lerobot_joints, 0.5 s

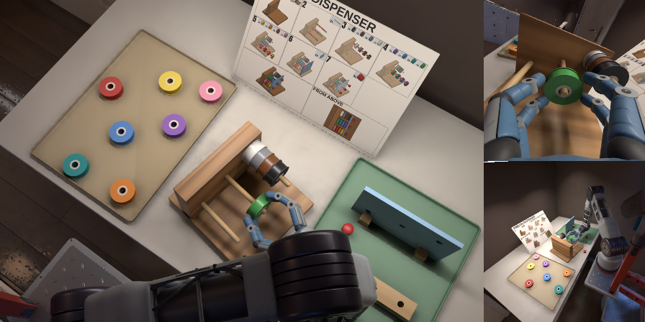R joints 47 51 118 56 90 -102, 682 -104 91, 24 96 -12, 91 -18 37, 52, tips 19 -35 146, 18 34 146, -18 32 146, -18 -32 146. Torso joints 342. Base. Camera 414 -245 1124, 30 22 -93, 57 -82 -1
{"j1.pos": 47.4, "j2.pos": 50.6, "j3.pos": 117.5, "j4.pos": 55.8, "j5.pos": 89.9, "j6.pos": -102.1, "grip.pos": 42, "thumb_x.pos": 18.8, "thumb_y.pos": -34.7, "thumb_z.pos": 146.2, "index_x.pos": 18.4, "index_y.pos": 33.8, "index_z.pos": 146.3, "middle_x.pos": -18.4, "middle_y.pos": 32.4, "middle_z.pos": 146.5, "ring_x.pos": -18.4, "ring_y.pos": -31.8, "ring_z.pos": 146.2, "t1.pos": 341.8, "forward.pos": 0.0, "left.pos": 0.0, "turn_left.pos": 0.0}

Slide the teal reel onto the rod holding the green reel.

{"j1.pos": 49.7, "j2.pos": 48.4, "j3.pos": 116.2, "j4.pos": 54.6, "j5.pos": 90.6, "j6.pos": -98.1, "grip.pos": 52, "thumb_x.pos": 18.8, "thumb_y.pos": -41.5, "thumb_z.pos": 146.2, "index_x.pos": 18.4, "index_y.pos": 40.8, "index_z.pos": 146.3, "middle_x.pos": -18.4, "middle_y.pos": 41.3, "middle_z.pos": 146.4, "ring_x.pos": -18.4, "ring_y.pos": -41.7, "ring_z.pos": 146.2, "t1.pos": 341.8, "forward.pos": 0.0, "left.pos": 0.1, "turn_left.pos": 0.0}
